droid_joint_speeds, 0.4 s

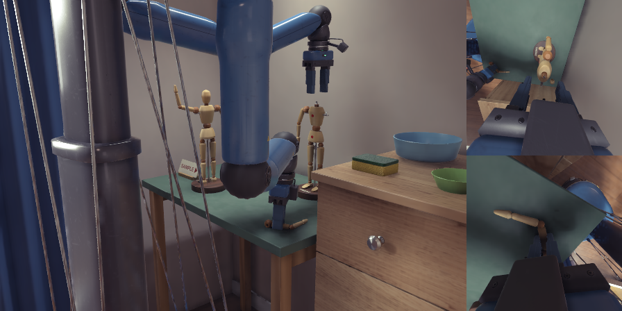R joints -18 -8 104 4 -96 86, 363 -107 16, -3 6 -100, -93 -38 0, 13. L joints -23 68 42 0 -110 98, 689 -45 362, 1 0 -100, 97 -26 1, 51. Torso joints 705. Base. Camera -583 -714 474, 76 61 -23, 63 -78 -2

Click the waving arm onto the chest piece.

[0.00, 0.00, 0.17, 0.00, -0.14, 0.01, 1.00, 0.00, 0.00, 0.01, 0.00, 0.00, 0.00, 0.46, 0.000, 0.000, 0.000, 0.000]
